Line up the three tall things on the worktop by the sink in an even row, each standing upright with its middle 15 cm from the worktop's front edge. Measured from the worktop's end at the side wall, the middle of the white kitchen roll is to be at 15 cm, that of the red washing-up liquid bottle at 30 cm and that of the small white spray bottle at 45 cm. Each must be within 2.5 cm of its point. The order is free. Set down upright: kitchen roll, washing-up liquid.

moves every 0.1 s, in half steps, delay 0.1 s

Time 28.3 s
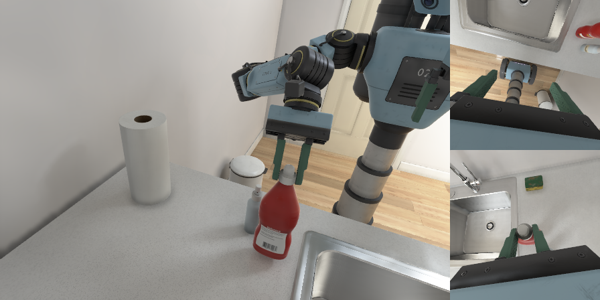C532 R532571341482578440404500529030e525556441 L610544355500600499408501539110e683502352

R420498516
R408500529
R407498547
R414498561
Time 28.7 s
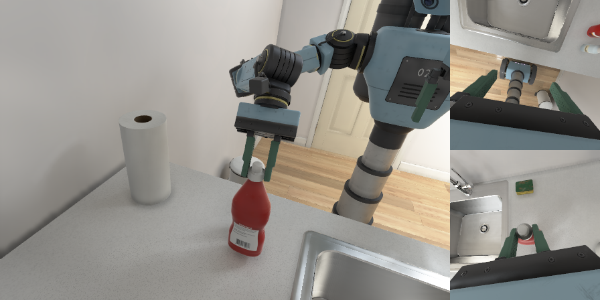C532 R517571344482577439404501529030e523554447 L610544355500600499408501539110e683502352

R424498574501502502500e479480579
R432498584e481474589
R443500586
R452504581
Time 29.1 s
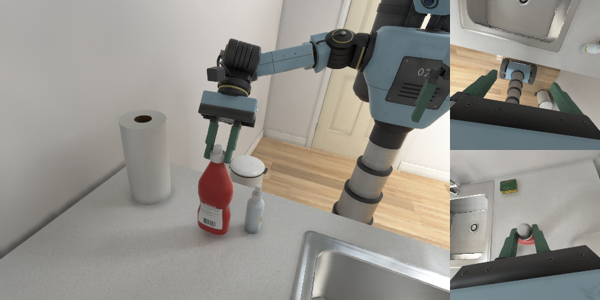C532 R500571359481577439405500530030e518550463 L610544355500600499408501539110e683502352

R462510564
R475516546
R487520527
R493518516
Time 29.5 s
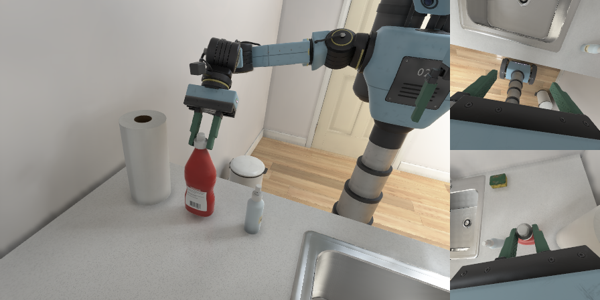C532 R492573373481577440405500530030e518546478 L610544355500600499408501539110e683502352

R498514507
R500506504
R501504502
hold
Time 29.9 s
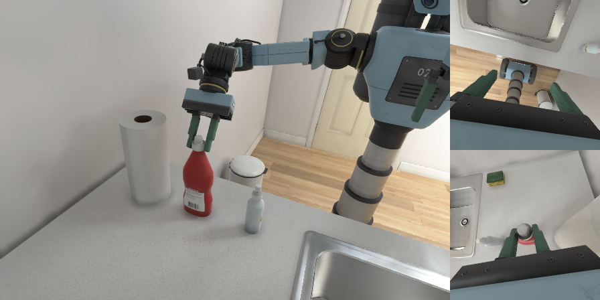C532 R491576375481577439405500530030e518545481 L610544355500600499408501539110e683502352

R500504500
hold
R500498500500500500500
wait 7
R501498502500500500524
R500500500
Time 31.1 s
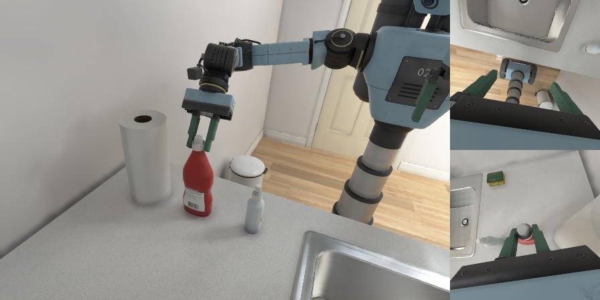C532 R490576375481577439405500530030e518545481 L610544355500600499408501539110e683502352

hold
hold
hold
hold
R501498504
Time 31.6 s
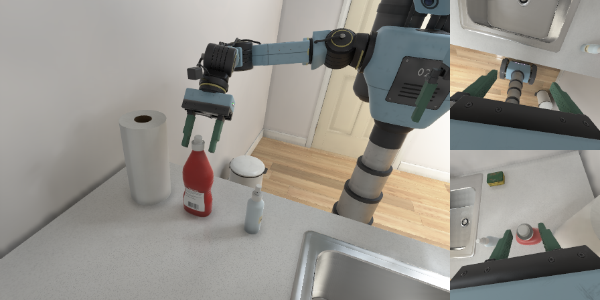C532 R490576375481577439405500530054e518545481 L610544355500600499408501539110e683502352

R503492507
R504478516
R507460523
R510440531
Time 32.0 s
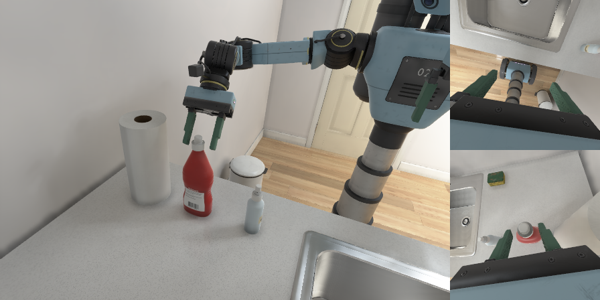C532 R491574377481577439405500530054e518544482 L610544355500600499408501539110e683502352

R513430534
R510434532
R509444529498498501500
R505460519
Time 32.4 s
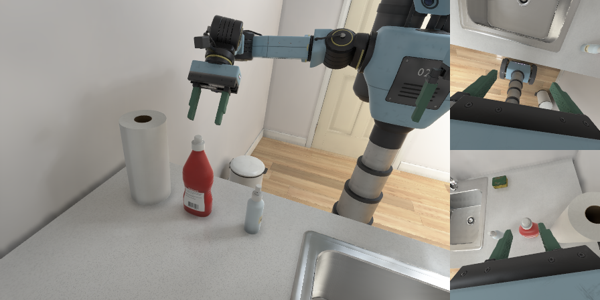C532 R493561384481577439405500530054e518538488 L610544355500600499408501539110e683502352

R502476512
R501490504
hold
hold
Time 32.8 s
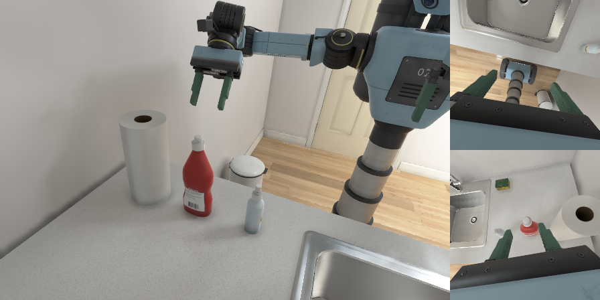C532 R494555387481576438404500529054e519535490 L610544355500600499408501539110e683502352

R500500500
hold
hold
hold
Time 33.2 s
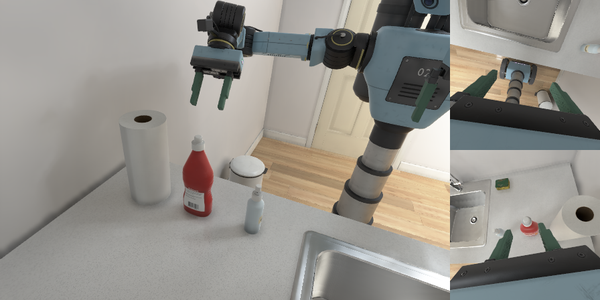C532 R494555387481576438404500529054e519535490 L610544355500600499408501539110e683502352

hold
hold
hold
hold
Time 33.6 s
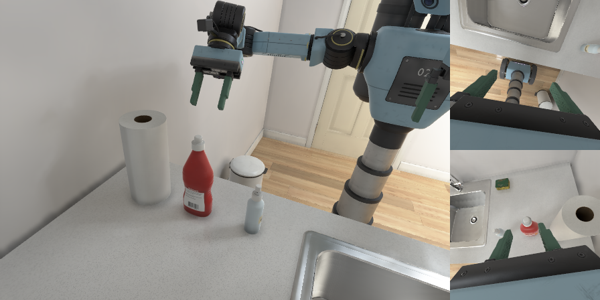C532 R494555387481576438404500529054e519535490 L610544355500600499408501539110e683502352

done
